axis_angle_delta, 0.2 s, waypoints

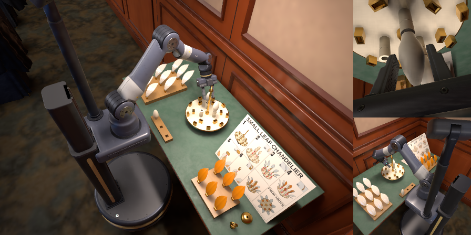R 572 -20 131, -6 -48 -88, 99 -13 0, 42. Base. Camera -55 -752 1096, 31 55 -78, 88 -48 1

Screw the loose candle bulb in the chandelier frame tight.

position: -0.1 0.1 0.1; rotation: 0.00 0.00 1.00 24.7; gripper: 4.2
base: 0.0 0.0 0.0
